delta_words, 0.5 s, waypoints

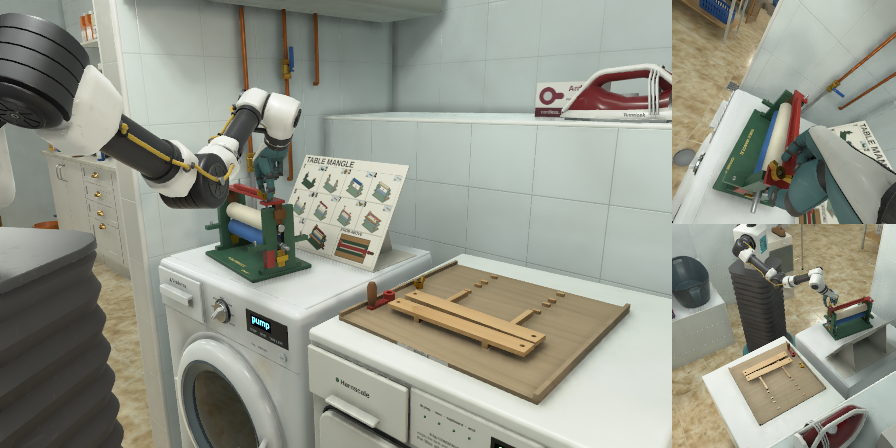R -178 233 1194, 0 100 0, -46 0 89, 24, tips 15 19 124, 15 74 125, 7 43 68, -10 41 61, -22 40 55. Base. Camera 1306, -1 26 97, 100 2 0

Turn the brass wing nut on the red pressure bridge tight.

R right 23 up 9 near 10 open 1t499500500i500500500m500500506r500500504l500500504 B500500499
